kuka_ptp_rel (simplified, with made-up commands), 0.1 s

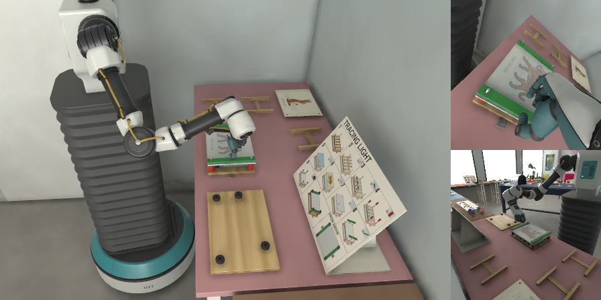R joints 13 39 98 76 -97 -66, 408 -330 89, -2 0 -100, 17 98 -1, 19, tips 17 23 106, 17 70 108, 6 44 74, -10 40 64, -22 40 58. Torso joints 446. Base. Camera 143 -1299 906, 19 76 -62, 97 -24 1

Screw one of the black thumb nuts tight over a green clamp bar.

GRIP(20.3)
SET_thumb({thumb_x 1.0, thumb_y -2.1, thumb_z 4.8})
SET_index({index_x 0.1, index_y 4.0, index_z 5.5})
SET_middle({middle_x -0.5, middle_y 0.5, middle_z 6.4})
